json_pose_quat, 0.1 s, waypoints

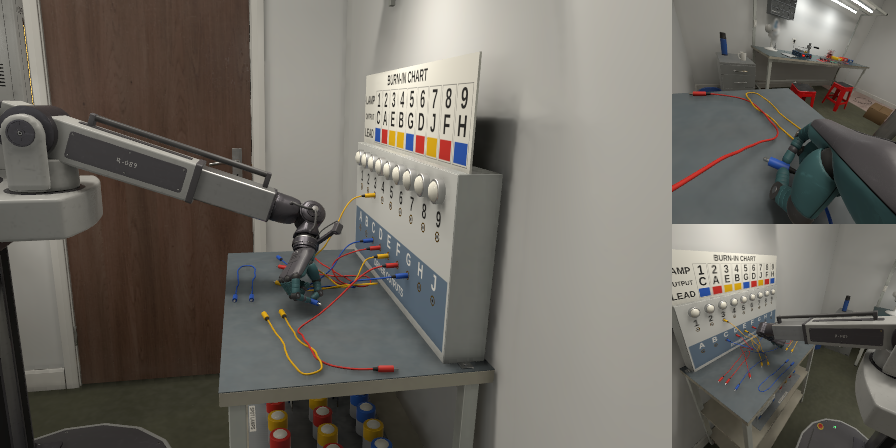R 628 -209 21, 27 -35 -90, -79 -61 0, 0, tips 18 37 103, 20 58 103, 7 33 70, -8 29 64, -17 31 56. Base. Camera 398 -1246 469, 26 94 -23, 97 -26 2
{"arm": {"position": [0.628, -0.209, 0.021], "rotation": [0.099, 0.875, -0.428, 0.203], "gripper": 0.000, "thumb": [0.018, 0.037, 0.103], "index": [0.020, 0.058, 0.103], "middle": [0.007, 0.033, 0.070], "ring": [-0.008, 0.029, 0.064], "little": [-0.017, 0.031, 0.056]}, "base": [0.000, 0.000, 0.000]}

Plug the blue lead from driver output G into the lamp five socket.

{"arm": {"position": [0.652, -0.193, 0.068], "rotation": [0.092, 0.901, -0.359, 0.226], "thumb": [0.019, 0.045, 0.099], "index": [0.021, 0.049, 0.098], "middle": [0.007, 0.032, 0.071], "ring": [-0.008, 0.029, 0.063], "little": [-0.016, 0.031, 0.058]}}
